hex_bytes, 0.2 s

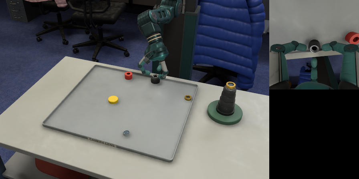R 82 714 1057, 0 100 0, -52 0 85, 47, tips 0 -32 136, 28 16 137, -28 16 137. Base. Camera 755, -1 60 80, 100 1 0

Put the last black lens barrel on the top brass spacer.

80280089F800800800B708008288007D77E98018297E9801800800800
